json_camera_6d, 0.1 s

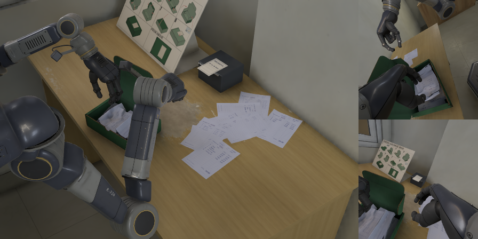R -51 -63 1374, -21 41 89, 63 -64 44, 24, tips 15 29 123, 23 66 125, 6 69 125, -10 40 65, -21 40 59. L -225 -69 1484, 1 76 65, -85 -33 41, 33, tips 15 -23 124, 23 -71 125, 6 -71 125, -10 -40 66, -21 -39 59. Base. Camera 1060, 0 -74 -67
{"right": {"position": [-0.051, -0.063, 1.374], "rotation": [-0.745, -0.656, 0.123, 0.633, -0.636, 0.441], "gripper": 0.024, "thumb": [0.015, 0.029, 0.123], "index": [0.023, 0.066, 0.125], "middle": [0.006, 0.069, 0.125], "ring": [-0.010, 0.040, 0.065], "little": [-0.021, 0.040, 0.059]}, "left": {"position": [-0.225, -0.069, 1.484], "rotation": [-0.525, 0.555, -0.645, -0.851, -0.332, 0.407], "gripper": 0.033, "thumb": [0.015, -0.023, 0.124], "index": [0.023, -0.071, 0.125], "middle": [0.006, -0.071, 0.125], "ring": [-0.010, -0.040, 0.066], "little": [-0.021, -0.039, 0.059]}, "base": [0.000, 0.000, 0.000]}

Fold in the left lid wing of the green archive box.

{"right": {"position": [-0.077, -0.044, 1.368], "rotation": [-0.873, -0.485, 0.046, 0.435, -0.734, 0.521], "gripper": 0.030, "thumb": [0.015, 0.024, 0.125], "index": [0.023, 0.069, 0.126], "middle": [0.006, 0.069, 0.126], "ring": [-0.010, 0.040, 0.066], "little": [-0.021, 0.039, 0.059]}, "left": {"position": [-0.253, -0.099, 1.491], "rotation": [-0.299, 0.579, -0.759, -0.952, -0.125, 0.280], "gripper": 0.034, "thumb": [0.015, -0.023, 0.124], "index": [0.024, -0.070, 0.125], "middle": [0.006, -0.071, 0.125], "ring": [-0.010, -0.040, 0.066], "little": [-0.021, -0.039, 0.059]}, "base": [0.000, 0.000, 0.000]}
